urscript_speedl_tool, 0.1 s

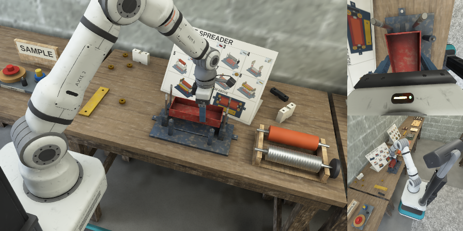R 156 695 798, 11 99 -3, -28 0 -96, 79. Base. Camera 794, 4 67 74, 100 -6 0

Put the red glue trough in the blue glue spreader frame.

speedl(in_tool([-0.003, -0.004, 0.043, 0.00, 0.00, 0.00]), a=5)
rq_move(97)
set_base([0.000, 0.000, 0.00])
